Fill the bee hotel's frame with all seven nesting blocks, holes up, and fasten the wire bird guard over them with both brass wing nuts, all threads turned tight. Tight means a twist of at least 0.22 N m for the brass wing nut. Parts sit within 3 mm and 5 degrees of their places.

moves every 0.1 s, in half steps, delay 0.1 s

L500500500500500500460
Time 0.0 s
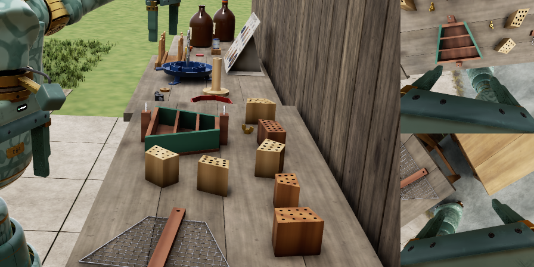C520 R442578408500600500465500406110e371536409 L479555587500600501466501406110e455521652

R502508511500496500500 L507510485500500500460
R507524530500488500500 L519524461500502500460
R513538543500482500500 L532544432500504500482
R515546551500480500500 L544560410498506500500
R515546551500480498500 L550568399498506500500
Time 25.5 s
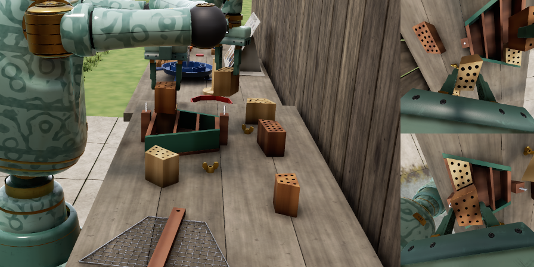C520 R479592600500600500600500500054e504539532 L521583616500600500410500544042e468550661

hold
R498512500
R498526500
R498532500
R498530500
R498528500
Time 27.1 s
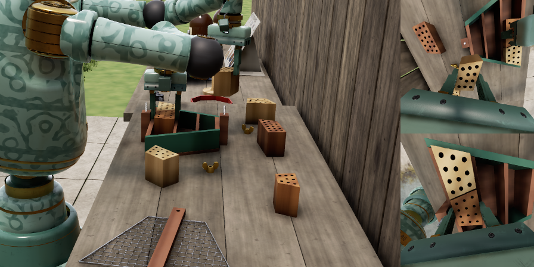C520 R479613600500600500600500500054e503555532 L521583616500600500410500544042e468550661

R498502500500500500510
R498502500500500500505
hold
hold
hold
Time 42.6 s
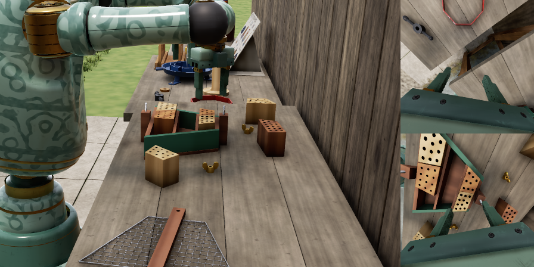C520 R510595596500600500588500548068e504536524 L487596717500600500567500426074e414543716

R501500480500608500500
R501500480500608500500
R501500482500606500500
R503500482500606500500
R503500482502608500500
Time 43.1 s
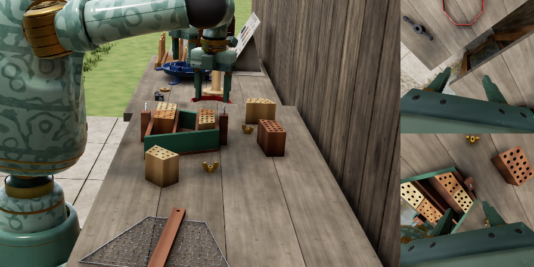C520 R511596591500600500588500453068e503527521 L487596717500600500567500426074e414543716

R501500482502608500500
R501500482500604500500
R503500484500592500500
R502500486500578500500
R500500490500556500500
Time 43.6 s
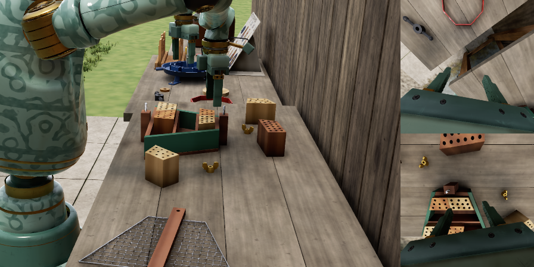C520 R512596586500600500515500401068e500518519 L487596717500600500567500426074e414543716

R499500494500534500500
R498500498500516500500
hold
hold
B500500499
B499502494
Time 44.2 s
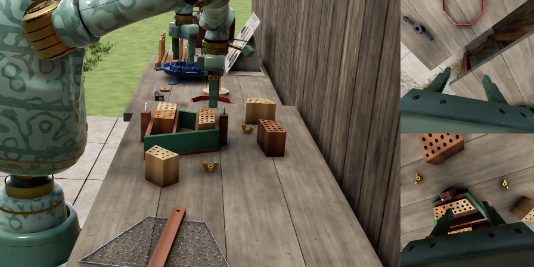C520 R512596585500600500493500400068e499515519 L487596717500600500567500426074e414543716

B498505483
B497509471
B497513459
B496517449
B495519439
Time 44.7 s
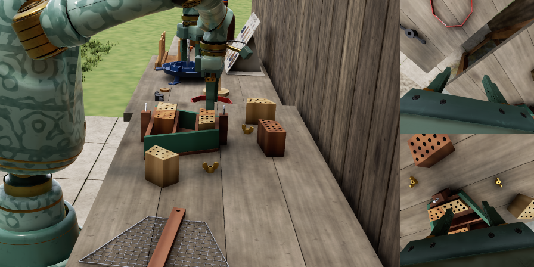C520 R510596579500600500485500401068e492515513 L496596712500600500561500420074e423543717

B494521432
R498498498 B494523427
B494525423
B494525422
B494525422
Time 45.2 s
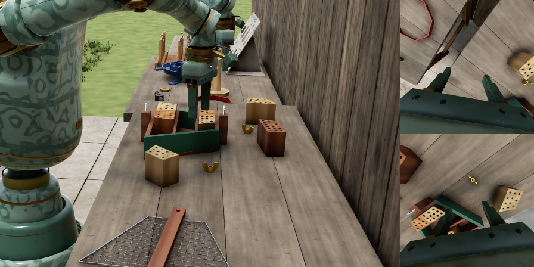C520 R501596559500600500460500408068e467515500 L521596691500600500539500408074e452543715

B495524425
B495522429
B495520436
B495517445
B496514455
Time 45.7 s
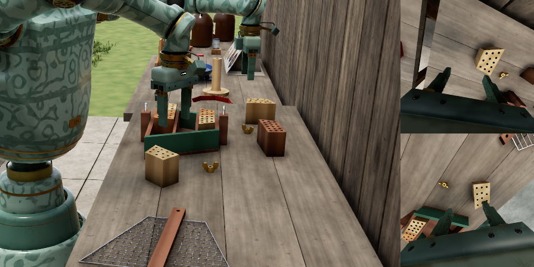C520 R487596541500600500437500422068e438515494 L542596663500600500512500401074e481543705

B497511465
B498508476
B499503489
hold
hold
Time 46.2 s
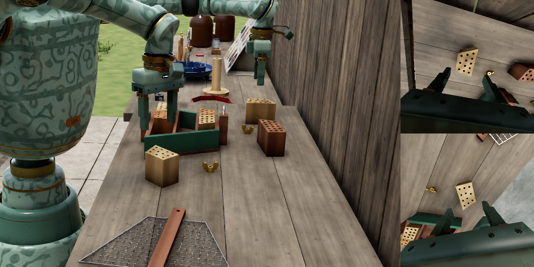C520 R479596535500600500429500430068e426515493 L548596650500600500501500400074e493543698

hold
hold
L503530505500498500500
L507558509
L507568509500498500500
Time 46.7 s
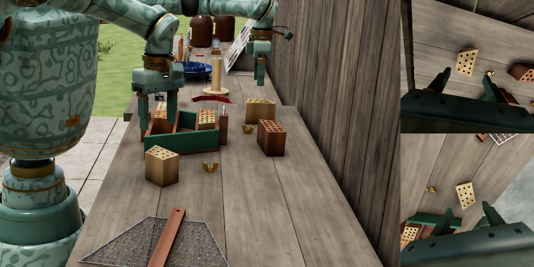C520 R479596535500600500429500430068e426515493 L548599651500600500502500400074e492544698

L505562505500498500500
L502550502
L500536502
L498518500
L498506500
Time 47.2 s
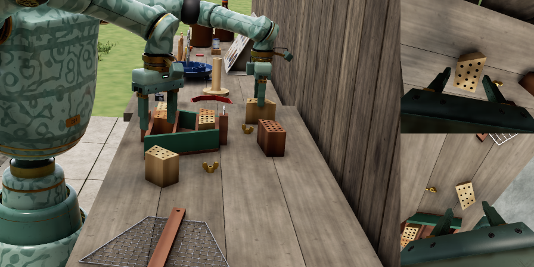C520 R479596535500600500429500430068e426515493 L549614652500600500503500400074e493549697

hold
L500498500500500500460
L500498500500500500460
L500498500500500500460
L498498500500500500490
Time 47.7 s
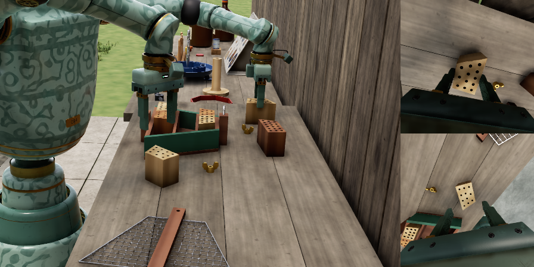C520 R479596535500600500429500430068e426515493 L549615652500600500503500400054e493550697

L498498500500500500490
L498498502500500500490
hold
L500498500
hold
hold
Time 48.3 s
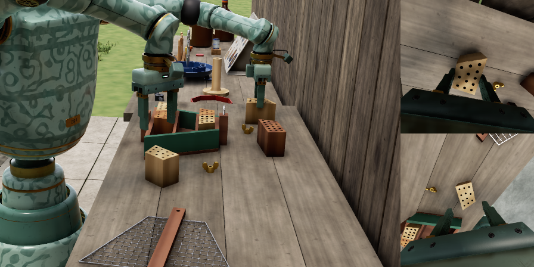C520 R479596535500600500429500430068e426515493 L549615652500600500503500400054e493550697

hold
R499500504500498500500 L498466500
R499502506 L498432500
R499502504500498500500 L498404502
L496392499
L488392488500508500500
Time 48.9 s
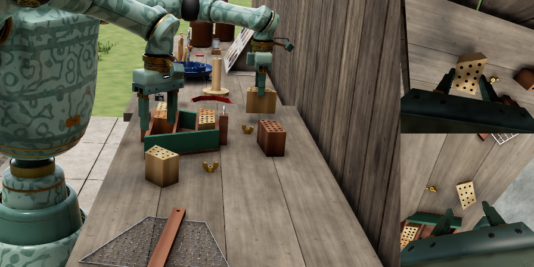C520 R479597536500600500430500429068e426516494 L549603652500600500503500400054e493545698

L470402473500520500500
R498498500 L442436445500538500500
L416472421500554500500
L402494408500564500500
L399498403500566502500
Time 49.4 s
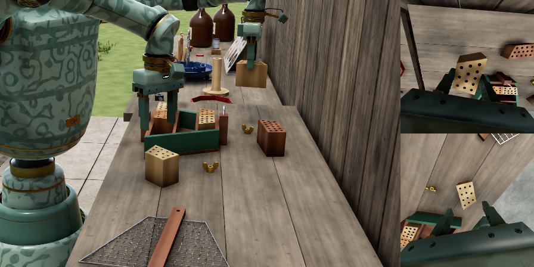C520 R479597536500600500430500429068e426516494 L538583641501600500477500403054e493538697

L397500403500566502500
L397500403500568502500
L397500403500568502500
L397500403500566500500
L397500403500566500500
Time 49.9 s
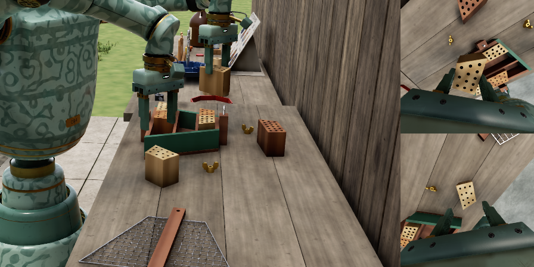C520 R479597536500600500430500429068e426516494 L512583616500600500426500433054e498538687

L399500405500566502500
L411498416500560502500
L427498430498548502500
L447500452498534502500
L465500470500522500500
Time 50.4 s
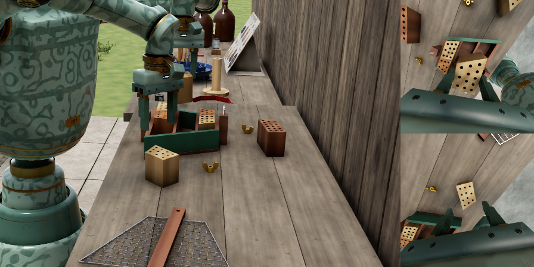C520 R479597536500600500430500429068e426516494 L489583593500600500402500481054e504537663

L482500485500510500500
hold
hold
L500498502
R500504500
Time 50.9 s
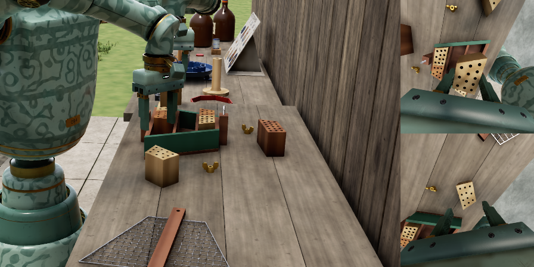C520 R479597536500600500430500429068e426516494 L484583589500600500400500491054e505537658

R503526492
R508550487
R508560489
R505558493
R500546498
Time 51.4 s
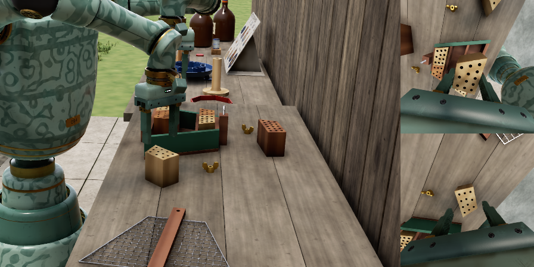C520 R481605534499600500430499429068e429522493 L484583589500600500400500491054e505537658

R500532500
R500516500
hold
hold
R498498500500500500460
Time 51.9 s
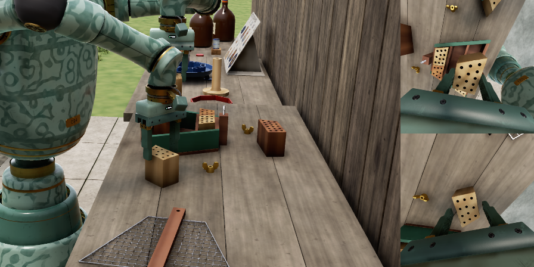C520 R481613534500600500430500429068e430526493 L484583589500600500400500491054e505537658

R498498500500500500460
R500500500500500500460
R500500502500500500490
R500500502500500498490
R500500502500500498490
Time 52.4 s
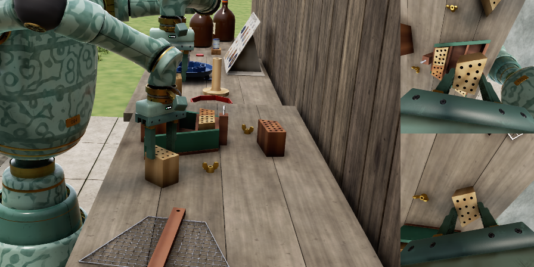C520 R481613534500600500430499429048e430526493 L484583589500600500400500491054e505537658

hold
R500500500
hold
hold
hold
R500468502 L486504485500508500500
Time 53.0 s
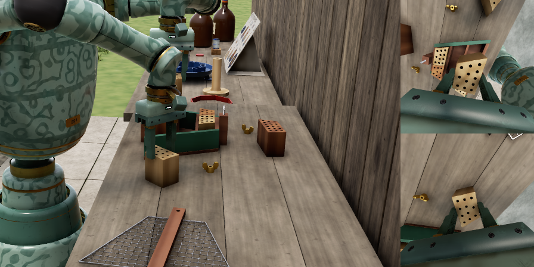C520 R481613534500600500430500429048e430526493 L484583589500600500400500491054e505537658

R500434502 L474512473500514500500
R498406500 L472526473498514500500
R498396502500496502500 L479536482498508500500e500540478
R503404507500476502500 L489534492498504500500e500538488
R507424509500452500500 L496524497
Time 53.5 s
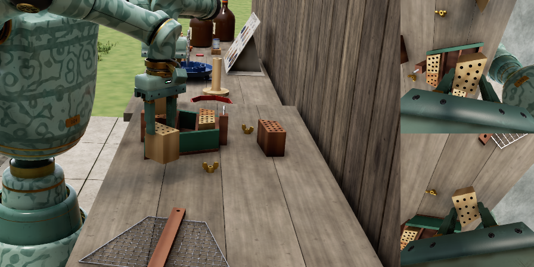C520 R481596534500600500431500428048e426516493 L479588584500600500400500500054e505542652

R510450512500426500500 L498512500
R513468517500408500500
R515484521500400502500
R517490519500398500500
R517496519500396500500
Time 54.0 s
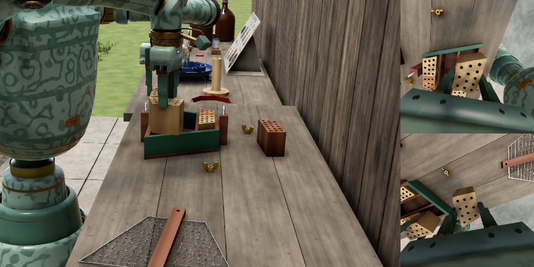C520 R484583537500600500493500400048e427517494 L479592583500600499400500500054e505545651

R515498519500396498500
R515498519498396498500
R515498519498398500500
R513498517500410500500
R512500514500426500500
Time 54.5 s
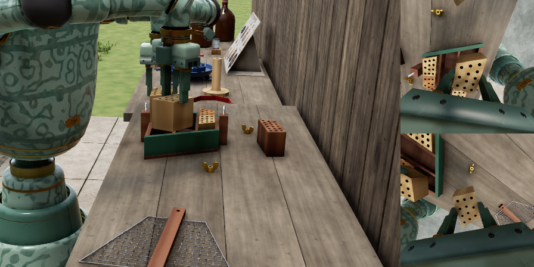C520 R489583542500600500577500437048e433527496 L479592583500600499400500500054e505545651

R507500509500448500500
R503498507500468500500
R501498504500484498500
hold
R498498500
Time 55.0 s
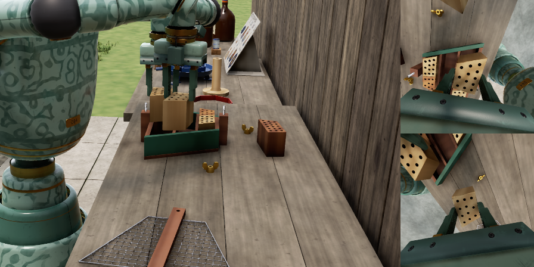C520 R491583544500600500597500475048e435531498 L479592583500600499400500500054e505545651

hold
L500500500
L501510496500502500500
L501522492500504502500
L499528492
L498528498
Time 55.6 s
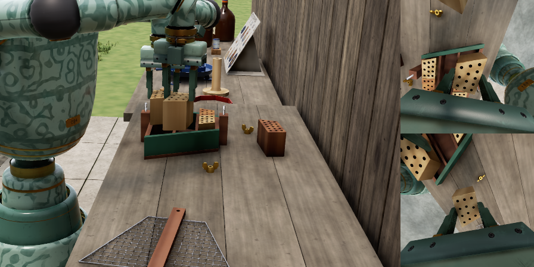C520 R491583544500600500597500475048e435531498 L479594583500600499400500502054e505547651

L500534502
L500532502
L500536500
L498542500
L498540500
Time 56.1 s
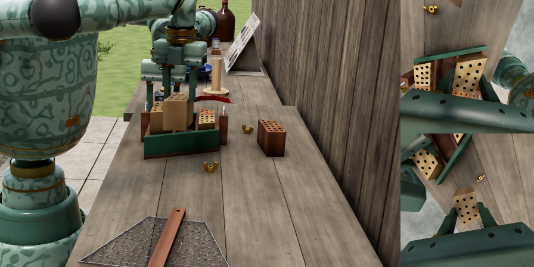C520 R491583544500600500597500475048e435531498 L479603582499600499400499502054e504554651

L498532502
L498524502
L498518502e495524503
L498508500e495516503
L498502500500500500500
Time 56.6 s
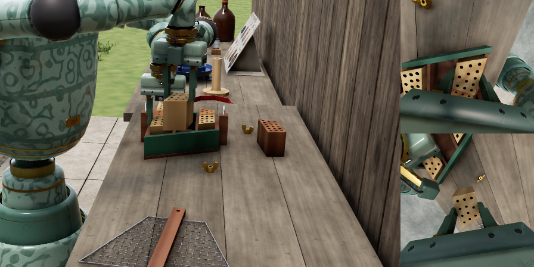C520 R491583544500600500597500475048e435531498 L479612582500600499400500502054e503561652

hold
hold
L500498502500500500510
L500498502500500500505
hold
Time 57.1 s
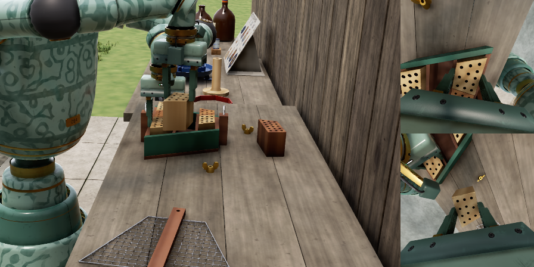C520 R491583544500600500597500475048e435531498 L479612582500600499400500502054e502561652

hold
hold
L498500500
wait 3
L500468500
L502438500
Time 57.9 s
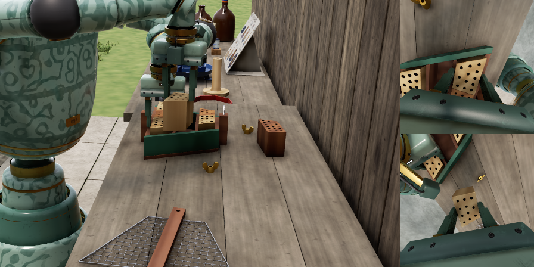C520 R491583544500600500597500475048e435531498 L479612582500600499400500502059e502561652

L515418505
L535416508502498500500
L573444511502496500500
L607478514502492500509e502498535
L624498520500492500500e499516530
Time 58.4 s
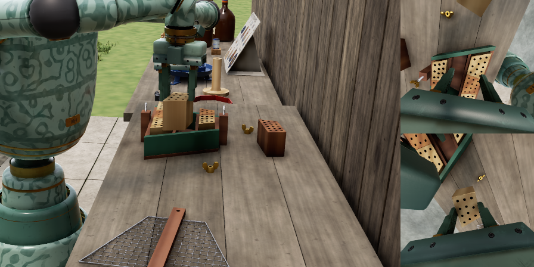C520 R491583544500600500597500475048e435531498 L491594584500600500400500500060e505547654

R499498506 L630504521500492498500e498516522
R501498531500496500500 L632504521501490496500e498514510
R503500563500490500500 L630506521500490498500
R507498599500484500500 L632508521500492498500
R507498621500480500500 L630506523500492498500
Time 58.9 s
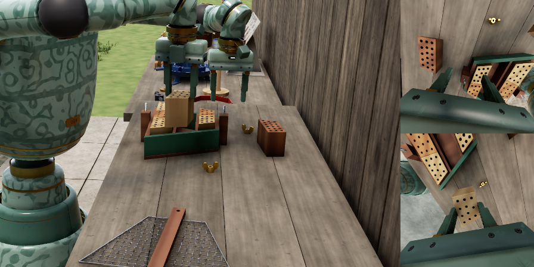C520 R491583553500600500598500480048e438531502 L525595589499600500400499492068e504551658

R508498629500478500500 L614504520501492496500
R507502625500480500500 L595504514499494496500
R506514605500484498500 L565504509499496496500
R505528578500488498500 L539504507
R501534543502492498500 L520502503
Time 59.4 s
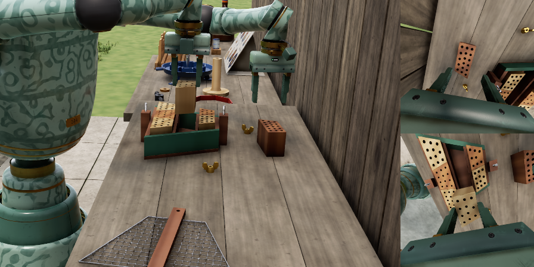C520 R494585584500600499600500497048e449531525 L550596593499600500401499486068e504551649

R499530516 L506500499
R500518502
hold
hold
hold
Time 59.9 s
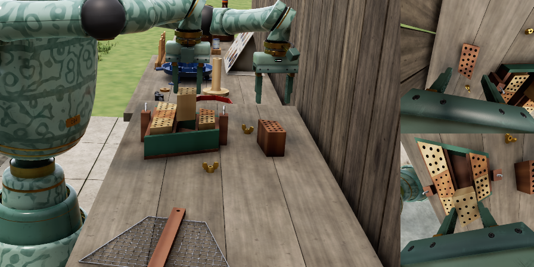C520 R494590588500600500600500500048e451536529 L551596593500600500401500486068e504551648

R498498500
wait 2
R498512498498502500500
R499528496
R496534497
R498534498
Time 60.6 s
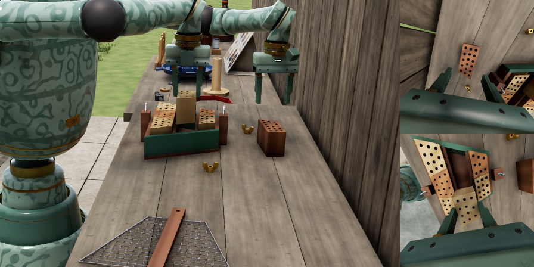C520 R494594587500600500600500499048e451537529 L551596593500600500401500486068e504551648

R498536500
R500538500
R500540500
R498538500
R498532500
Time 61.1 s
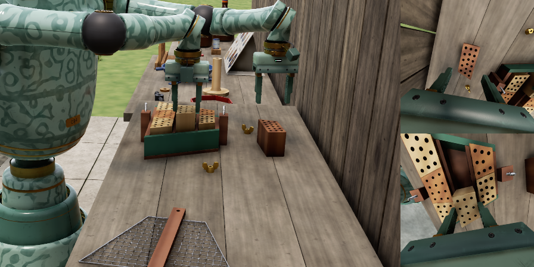C520 R494604587500600500600500499048e451544529 L551596593500600500401500486068e504551648

R498522500
R498512500
hold
hold
R500500500500500500510
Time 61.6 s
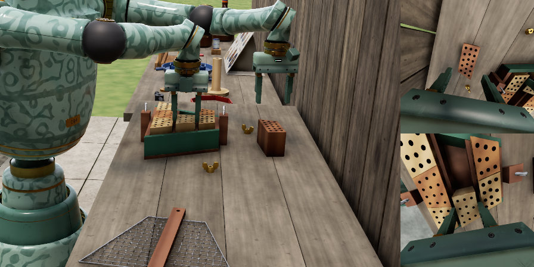C520 R494609587500600500600500499048e451548529 L551596593500600500401500486068e504551648

R500500500500500500505
hold
hold
hold
hold
R498466500
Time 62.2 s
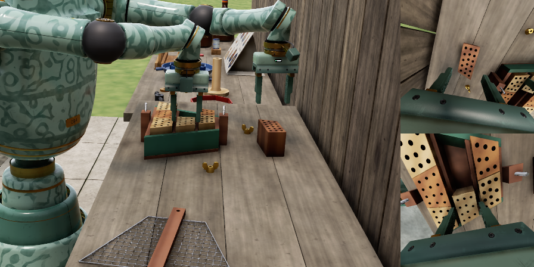C520 R494609587500600500600500499053e451548529 L551596593500600500401500486068e504551648

R499434496500506500500
R498422475500524500500
R499428449500546500497
R500450421500572500500
R499474400502590500500
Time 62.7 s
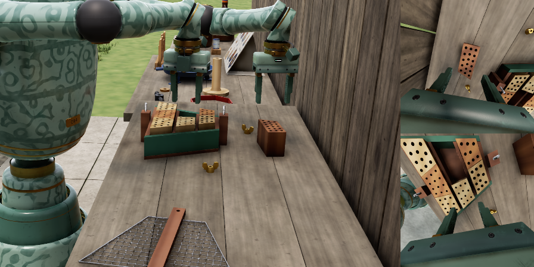C520 R494593580501600500597499475050e450537524 L551596593500600500401500486068e504551648

R497486388502600500500
R498486384500604502500
R497486386500606502500
R497486386500606500500
R496486384500606500500
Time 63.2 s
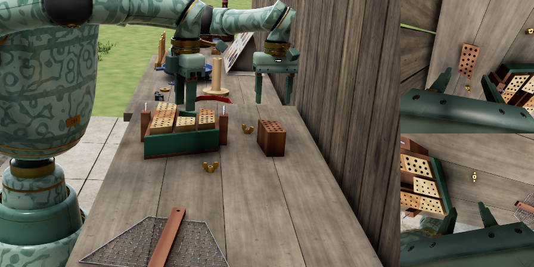C520 R493590550500600500536500407050e440526505 L551596593500600500401500486068e504551648

R498486382500606500500
R498486384500606500500
R497486386500604500500
R497486386500604500500
R498486384500606500500
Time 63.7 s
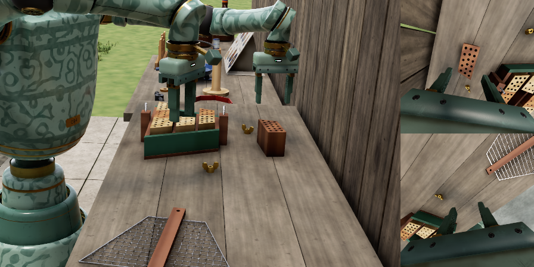C520 R493586519500600500443501418050e427519493 L551596593500600500401500486068e504551648

R498486384500606500500e477496480
R497486388500602500500e481510479
R496490404500588500500e487518480
R497492424500570500500e492516486
R499492447498550500500e497512495
